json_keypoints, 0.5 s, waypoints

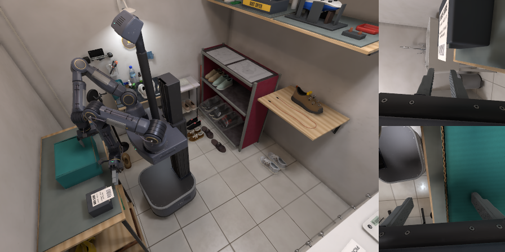R 393 -144 139, 2 0 -100, 100 -8 2, 110. L 371 206 92, 36 91 -21, -6 -20 -98, 29. Base. Camera 297 942 1094, -38 -61 -70, -83 56 -4
{"right": {"points": [390.8, -143.3, 259.0, 328.5, -138.6, 137.6, 458.1, -148.9, 140.4]}, "left": {"points": [327.3, 97.5, 117.1, 369.5, 201.5, 68.2, 372.2, 211.4, 115.7]}, "base": [0.0, 0.0, 0.000]}

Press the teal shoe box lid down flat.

{"right": {"points": [392.7, -143.3, 256.4, 327.8, -138.5, 136.4, 457.4, -148.8, 136.4]}, "left": {"points": [329.9, 96.8, 106.1, 370.4, 203.2, 61.2, 373.3, 211.2, 109.0]}, "base": [0.1, 0.2, 0.000]}
